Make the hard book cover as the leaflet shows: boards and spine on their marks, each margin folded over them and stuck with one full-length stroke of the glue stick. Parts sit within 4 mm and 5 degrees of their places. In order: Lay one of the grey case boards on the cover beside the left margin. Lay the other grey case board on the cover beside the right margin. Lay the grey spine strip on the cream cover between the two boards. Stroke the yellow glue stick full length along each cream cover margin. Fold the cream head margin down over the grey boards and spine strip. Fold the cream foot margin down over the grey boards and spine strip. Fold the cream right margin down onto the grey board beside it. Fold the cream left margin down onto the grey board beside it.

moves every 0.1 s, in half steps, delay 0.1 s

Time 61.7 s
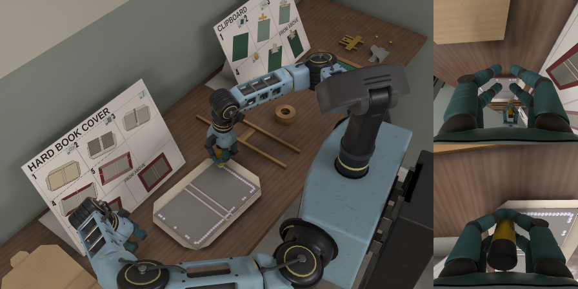C547 R502791507497600503574505432000t520495630i519506631m481506630r481494630e574733536 L445785433531588535426500567012t518514631i519486631m481486631r481514631e468710354

hold
hold
hold
L503500503
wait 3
R505482497
R514464487
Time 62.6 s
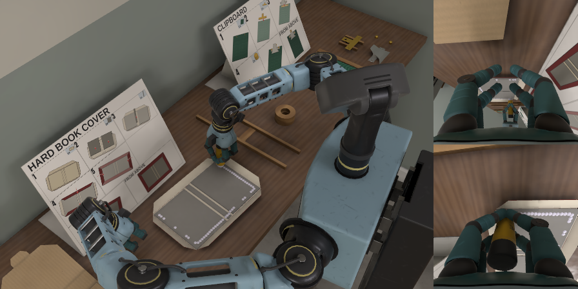C547 R502791507497600503574505432000t520495630i519506631m481506630r481494630e574732536 L445786433531588535426500567012t518514631i519486631m481486631r481514631e468710355

R538460461498498499500t499509496i500484492m500486493r500515492
R565468431t499507497i500487494m500488495r500513494
R585482409497498497500t499509496i500485493m500486494r500514493
R594492399t499510495i500483491m500484492r500516492
R596500400495498496500t499511494i500481490m500482490r500518490
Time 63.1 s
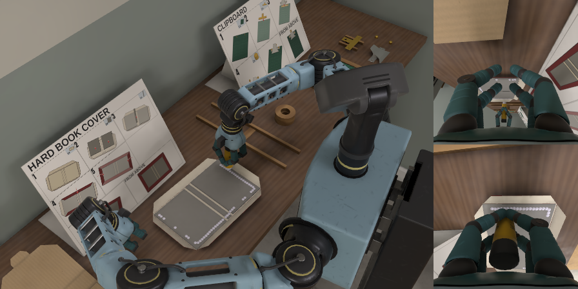C547 R511785496497600503574504433000t520495630i519507631m481506631r481494631e577732537 L445786433532588535426500567012t518514631i519486631m481486631r481514631e468710354

R588508408
R564522433
R540534461
R517534482
R507528491t499507497i500487494m500488494r500513494
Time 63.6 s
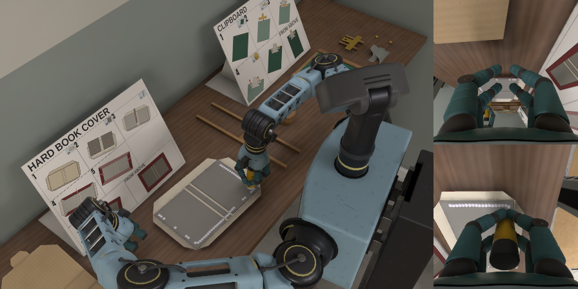C547 R525789481498600501575502434000t520495630i519506631m481506630r481494630e579735536 L445786433532588535426500567012t518514631i519486631m481486631r481514631e468710355

R498516491498500499500
R493508488
R490506485t499509496i500485493m500486493r500515493
R486506482t499510495i500483491m500484491r500517491
R484506481t499511494i500481490m500483490r500519490
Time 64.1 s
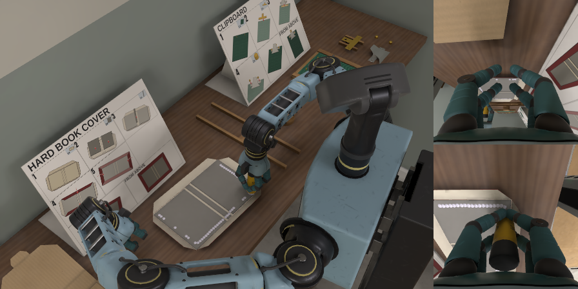C547 R524791479498600500575502434000t520495630i519506631m481506630r481494631e576737535 L445786433531588535426500567012t518514631i519486631m481486631r481514631e468710355

R484506481
R486506482
R486506482m500483491
R486506482
R486506482
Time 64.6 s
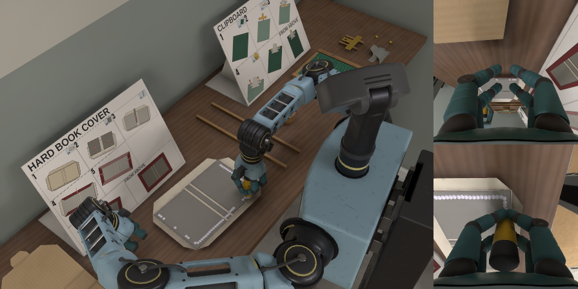C547 R521791476498600500575501433000t520495630i519506630m481505630r481494631e571738533 L445786433531588535426500567012t518514631i519486631m481486631r481514631e468710355

R486506482
R486506482
R484506481
R484506481
R484506481
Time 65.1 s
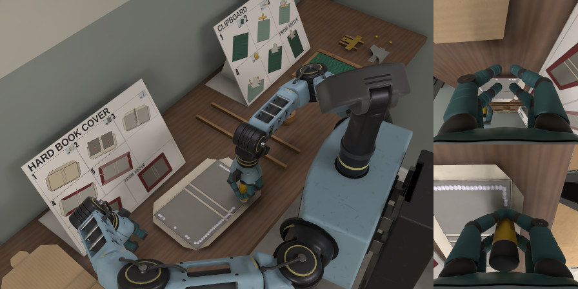C547 R518791473498600500575501433000t520495630i519506630m481505630r481494631e567740531 L445786433531588535426500567012t518514631i519486631m481486631r481514631e468710355

R486506482
R486506482
R486506482
R486506482
R486506482
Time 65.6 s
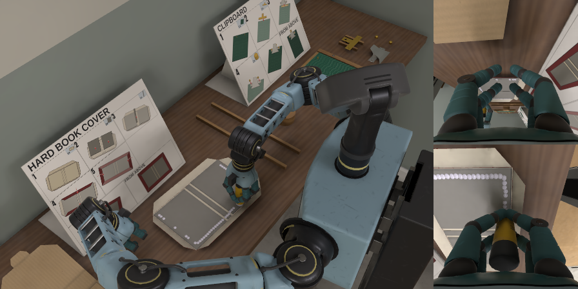C547 R515791469498600500575501434000t520495630i519506630m481505630r481494631e563741529 L445786433531588535426500567012t518514631i519486631m481486631r481514631e468710355

R485506479e477500487
R484502477
R482482476
R478462473
R456458448501500502500
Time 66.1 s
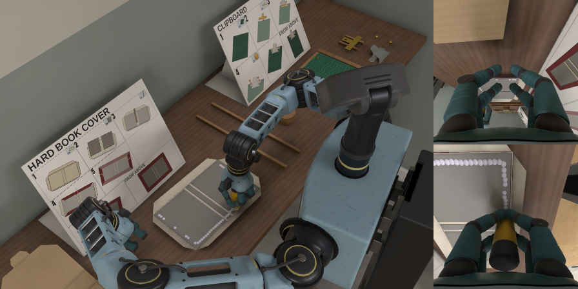C547 R511790465498600500575501434000t520495630i519506631m481506630r481494631e557740526 L445786433531588535426500567012t518514631i519486631m481486631r481514631e468710355

R435470420
R415484395504500501500
R405492385503500503500
R404498382503500503500
R412504391503500505500
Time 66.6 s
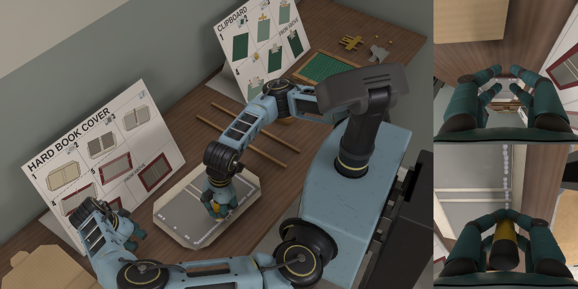C547 R496785448499600502575503434000t520495630i519506631m481506630r481494631e538739507 L445786433531588535426500567012t518514631i519486631m481486631r481514631e468710354

R437518420
R463532453501500504500
R484536481
R495528495
R501516498
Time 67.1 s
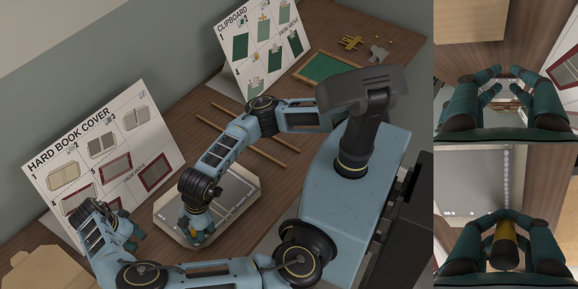C547 R485790436498600504575504433000t520495630i519506631m481506630r481494631e532739496 L445786433531588535426500567012t518514631i519486631m481486631r481514631e468710354

R502508499t499509496i500484492m500486492r500516492
Rt499510496m500485492
Rt499511495i500482490m500483491r500518490
hold
hold
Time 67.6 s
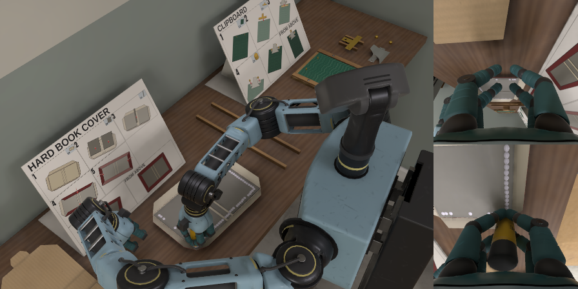C547 R485791435497600503575505434000t520495630i519506630m481505630r481494631e532739496 L445786433531588535426500567012t518514631i519486631m481486631r481514631e468710354

R498504506502500501500
R490504512501500502500
R487504515
R484504519501500502500
R484504519
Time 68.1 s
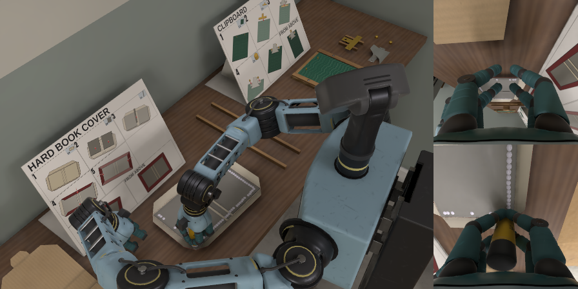C547 R483791437496600504575506434000t520495630i519506630m481505630r481494630e531739496 L445786433531588535426500567012t518514631i519486631m481486631r481514631e468710355

R482504520
R483504518
R483504518
R484504519
R484504520
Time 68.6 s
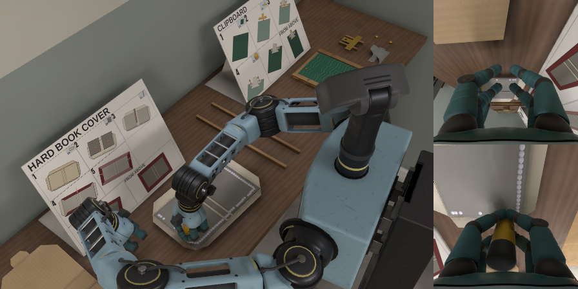C547 R480791440496600504575506434000t520495630i519506630m481505630r481494630e531738496 L445786433531588535426500567012t518514631i519486631m481486631r481514631e468710355

R484504520
R484504520
R484504519
R483504518
R483504518
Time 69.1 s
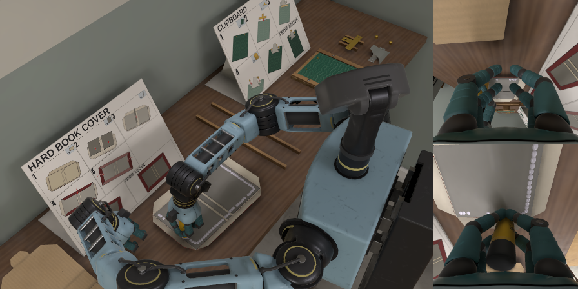C547 R476791443496600504575506434000t520495630i519506630m481505630r481494630e531737497 L445786433531588535426500567012t518514631i519486631m481486631r481514631e468710355

R484504519
R484504519
R484504519
R484504520
R484504519
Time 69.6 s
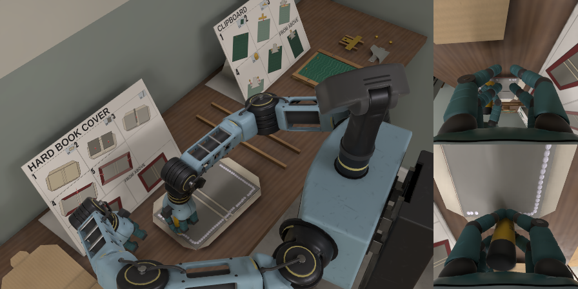C547 R473791446496600504575506434000t520495630i519506630m481505630r481494630e531736497 L445786433531588535426500567012t518514631i519486631m481486631r481514631e468710355

R484504519
R483504518
R483504518
R484504519
R484504519
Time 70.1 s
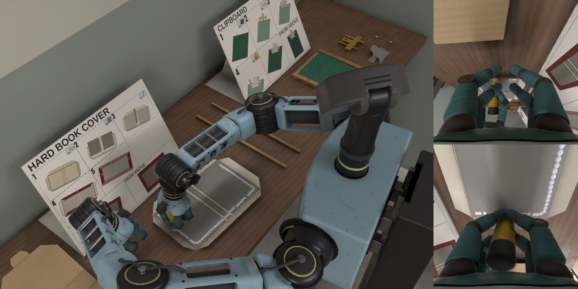C547 R469791449496600504575506434000t520495630i519506630m481505630r481494630e530735496 L445786433531588535426500567012t518514631i519486631m481486631r481514631e468710355

R484504519 L506498500
R484504519 L527498487
R484504519 L554500471500498500500e512486458
R484504519 L589500456499496502500e524478428
R484504519 L616502455498496508500e532486415
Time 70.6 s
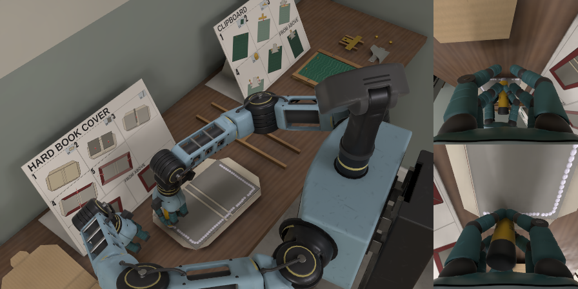C547 R466791452496600504575506434000t520495630i519506630m481505630r481494630e530735496 L449786430531588535426499567012t518514631i519486631m481486631r481514631e470708348

R484504519 L631504493494494523500e522494444
R484504520 L632508539489494539500e502484501
R483504522 L624508586488492553500e479464577
R483504522 L614510613488492559500
R484504520 L607510625489492561500
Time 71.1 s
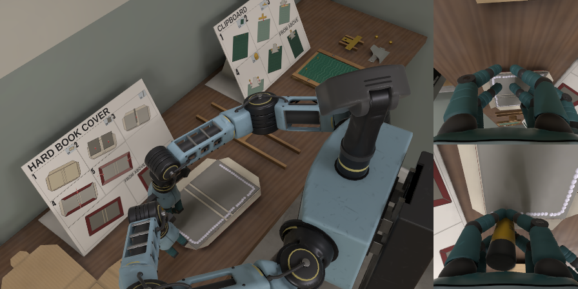C547 R463791455496600504575506434000t520495630i519506630m481505630r481494630e529734495 L473788433508595529424486564012t518514631i519486631m481486631r481514631e469702352

R484504519 L600514627492492560500
R483504518 L586518632494494550500e518500721
R480504519 L568526631499494535500e533520694
R484500519501500496500 L545534606500496521500
R489498516500500494500 L527538574
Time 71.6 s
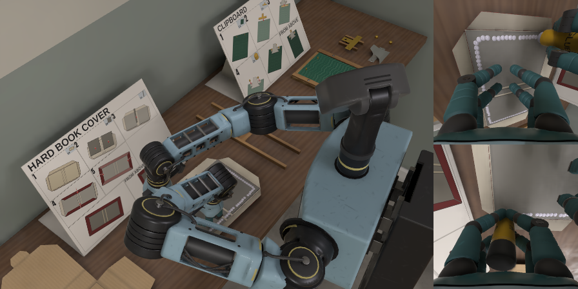C547 R459791459496600504575506434000t520495630i519506630m481505630r481494630e528733492 L490792459474594523430465562012t518514631i519486631m481486631r481514631e472702392

R495500509500500494500 L514534539
R499504504499500496500 L505526518
Rt499510495i500483492m500485492r500516492 L501516504
R502506501t499511494i500482490m500483490r500518490
hold
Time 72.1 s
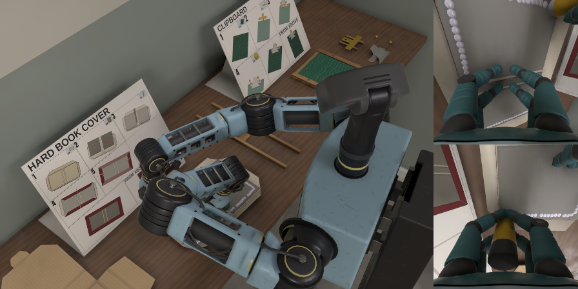C547 R458791460499600503575503434000t520495630i519506631m481505630r481494630e527732491 L492797465471593524431462562011t518514631i519488630m481488630r481514631e474705398

Lm500497502
Rt499511495m500483491 L498506501i500497502m500496502
Lm500495502
Li500496502m500494502
Li500495502m500493502
hold
Li500494502m500492503
R505504505 Li500493502
R506504514 Lm500492503
R513504522 Li500493502m500491503
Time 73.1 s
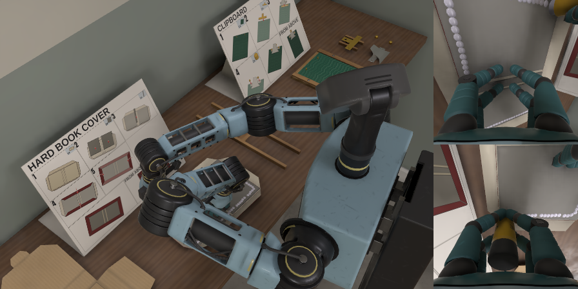C547 R458791460499600503575503434000t520495630i519506630m481506630r481494630e528732491 L492797466471593524431462562010t518514631i519488630m481488630r481514631e474706398

R519504528 Li500493502
R526504532 Lm500490503
R528504533 Li500492503
R530504533
R530504533 Lm500489504
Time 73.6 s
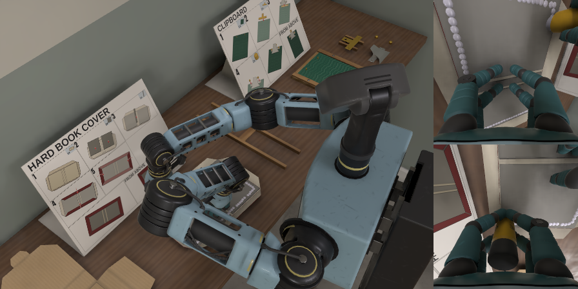C547 R462791466499600503575503434000t520495630i519506630m481506630r481494630e531733499 L492797466471593524431462562011t518514631i519487631m481488630r481514631e474705398

R530504533 Li500492503
R528504533 Li500491503
R528504533
R528504533 Lm500488503
R530504533
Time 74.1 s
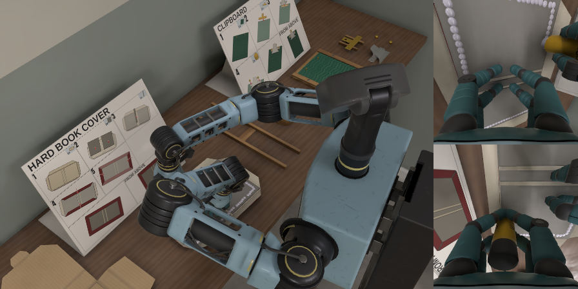C547 R467791472499600503575503434000t520495630i519506630m481506630r481494630e535734507 L492797466471593524431462561011t518514631i519487631m481487631r481514631e474705398

R530504533
R529504531504502495500 Li500491502m500488503
R527504528509502490500
R526504528511500491500 Lm500487503
R526504528508500492500
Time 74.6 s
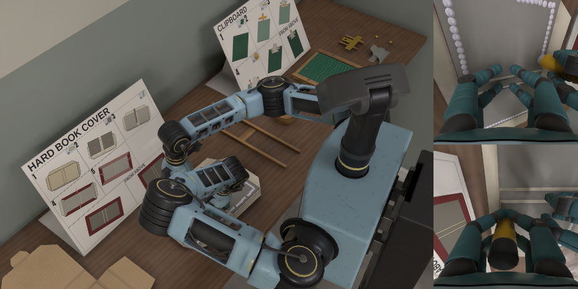C547 R473791478502600506575503433000t520495630i519506630m481505630r481494630e539734512 L492797466471593524431462561012t518514631i519486631m481487631r481514631e474705398

R527504530 L501510498i500491503
R529504531
R527504530 Lm500487504
R527504528 Li500490503
R526504528498500499500 Lm500486504
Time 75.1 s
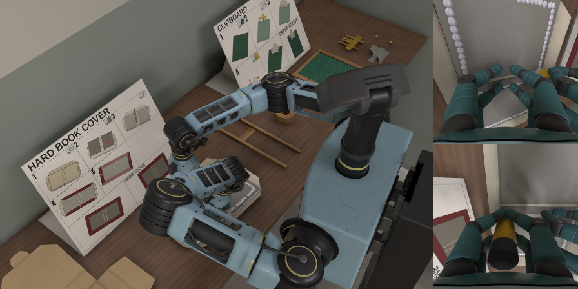C547 R478791483503600508575503434000t520495630i519506630m481505630r481494630e543734516 L492797466471593524431462561012t518514631i519487631m481487631r481514631e474705398

R526504528495500503500
R524504527495500505500
R524504525492500506500
R522504525
R521504522 Lm500485504
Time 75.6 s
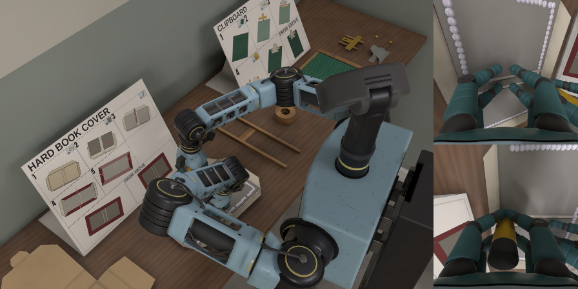C547 R482791488500600504575503433000t520495630i519506630m481506630r481494630e549735522 L492797466471593524431462561012t518514631i519486631m481487631r481514631e474705398

R519504522
R517504519500500500500
R517504519
R519504520 Li500489503
R519504520
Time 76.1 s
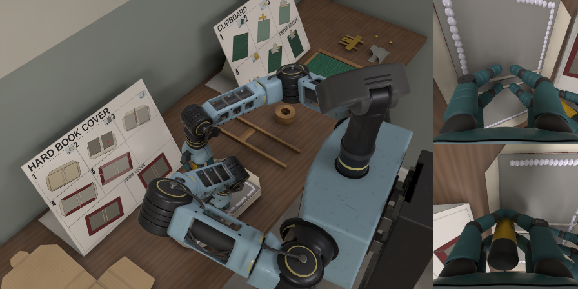C547 R485791492499600503575503434000t520495630i519506630m481506630r481494630e554734526 L492797466471593524431462561012t518514631i519486631m481487631r481514631e474705398

R519504520 Lm500484504
R517504519
R517504519
R517504519
R519504520
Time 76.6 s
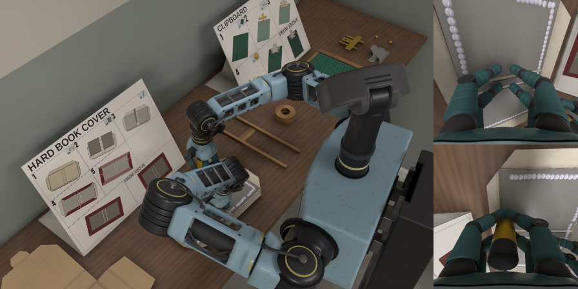C547 R488791496499600503575503433000t520495630i519506630m481506630r481494630e557734528 L492797466471593524431462561012t518514631i519486631m481487631r481514631e474705398

R519504520
R519504520
R517504519 Lm500483504
R517504519
R517506519
